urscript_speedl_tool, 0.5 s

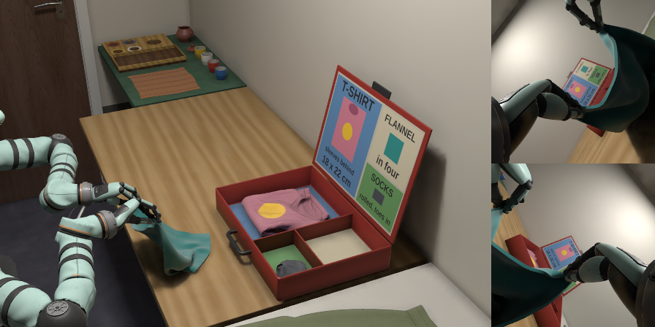R -239 907 1268, 69 66 29, 40 -69 61, 0, tips 11 36 105, 18 41 105, 3 43 106. L -310 961 1427, 71 64 29, -68 73 6, 0, tips 14 -34 106, 18 -44 106, 3 -38 105. Base. Camera 1882, -1 51 86, 100 2 0

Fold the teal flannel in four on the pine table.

speedl(in_tool([0.037, 0.042, -0.026, 0.20, 0.07, 0.06]), a=5) # right
rq_move(255) # right
set_thumb([0.000, 0.000, 0.000]) # right
set_index([0.000, 0.000, 0.000]) # right
set_middle([0.000, 0.000, 0.000]) # right
speedl(in_tool([-0.085, -0.039, -0.056, -0.23, 0.08, 0.02]), a=5) # left
rq_move(255) # left
set_thumb([0.000, 0.000, 0.000]) # left
set_index([0.000, 0.000, 0.000]) # left
set_middle([0.000, 0.000, 0.000]) # left
set_base([0.000, 0.000, 0.000])
